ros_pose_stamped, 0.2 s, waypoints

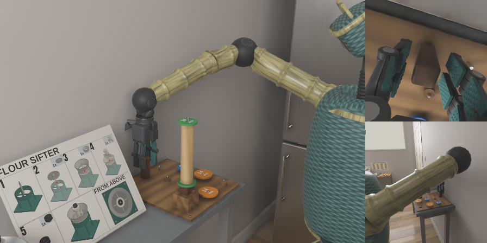R 712 251 899, 0 0 -100, -8 -100 0, 49. Camera -184 1443 1602, 49 -80 -35, -85 -53 1
pose: {position: {x: 0.7117, y: 0.2505, z: 0.8990}, orientation: {x: -0.999, y: 0.041, z: -0.002, w: 0.001}}
gripper: {position: 0.0493}

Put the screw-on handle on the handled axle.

pose: {position: {x: 0.7119, y: 0.2514, z: 0.8909}, orientation: {x: -0.999, y: 0.041, z: -0.003, w: 0.002}}
